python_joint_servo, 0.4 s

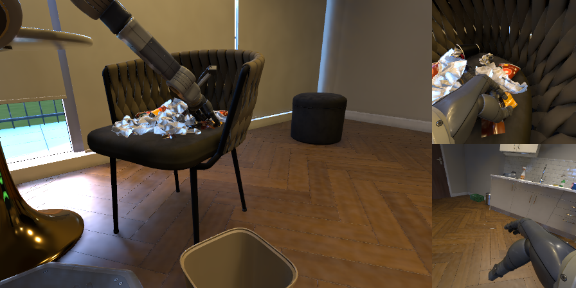R joints -82 45 65 116 -86 -76 67, 468 -192 795, 54 -12 -83, 19 -95 25, 96, tips 15 -12 123, 21 106 124, 4 106 125, -13 107 122, -28 104 102. L joints 31 63 -131 37 -160 29 -18, 677 368 464, 53 -21 -82, -39 -92 -2, 9, tips 17 -29 125, 16 -61 126, 6 -43 74, -10 -40 66, -21 -39 59. Torso joints 342. Camera 135 -367 678, 56 77 -31, 80 -60 -2
right.servo_j([-1.424, 0.793, 1.127, 2.030, -1.506, -1.326, 1.167])
right.gripper.move(0.096)
right.move_thumb(0.015, -0.012, 0.123)
right.move_index(0.021, 0.106, 0.124)
right.move_middle(0.004, 0.106, 0.125)
right.move_ring(-0.013, 0.107, 0.122)
right.move_little(-0.028, 0.104, 0.102)
left.servo_j([0.541, 1.107, -2.283, 0.645, -2.797, 0.508, -0.313])
left.gripper.move(0.009)
left.move_thumb(0.017, -0.029, 0.125)
left.move_index(0.016, -0.061, 0.126)
left.move_middle(0.006, -0.043, 0.074)
left.move_ring(-0.010, -0.040, 0.066)
left.move_little(-0.021, -0.039, 0.059)
torso.move(0.342)

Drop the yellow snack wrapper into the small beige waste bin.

right.servo_j([-1.423, 0.794, 1.126, 2.029, -1.507, -1.326, 1.167])
left.servo_j([0.535, 1.099, -2.283, 0.636, -2.797, 0.507, -0.312])
left.gripper.move(0.000)
left.move_thumb(0.015, -0.035, 0.124)
left.move_index(0.017, -0.052, 0.125)
left.move_middle(0.006, -0.044, 0.073)
